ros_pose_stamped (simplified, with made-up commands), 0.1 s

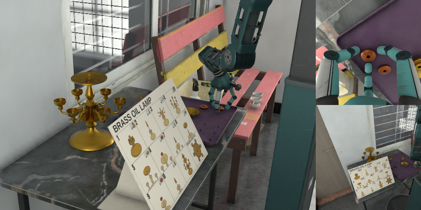R 286 -257 21, 0 0 -100, 76 65 0, 47, tips 0 -32 152, 28 16 152, -28 16 153. Base. Camera -355 1245 718, 49 -77 -40, -84 -55 3
pose: {position: {x: 0.2864, y: -0.2567, z: 0.0207}, orientation: {x: 0.419, y: 0.908, z: 0.000, w: 0.000}}
gripper: {position: 0.0474}
thumb: {thumb_x: 0.0000, thumb_y: -0.0319, thumb_z: 0.1524}
index: {index_x: 0.0277, index_y: 0.0160, index_z: 0.1525}
middle: {middle_x: -0.0277, middle_y: 0.0160, middle_z: 0.1525}
base: {forward: 0.0000, left: 0.0000, turn_left: 0.000}

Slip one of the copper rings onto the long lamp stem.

pose: {position: {x: 0.2864, y: -0.2568, z: 0.0208}, orientation: {x: 0.419, y: 0.908, z: 0.000, w: 0.000}}
gripper: {position: 0.0402}
thumb: {thumb_x: 0.0000, thumb_y: -0.0264, thumb_z: 0.1524}
index: {index_x: 0.0232, index_y: 0.0135, index_z: 0.1525}
middle: {middle_x: -0.0227, middle_y: 0.0135, middle_z: 0.1525}
base: {forward: -0.0001, left: 0.0000, turn_left: 0.000}
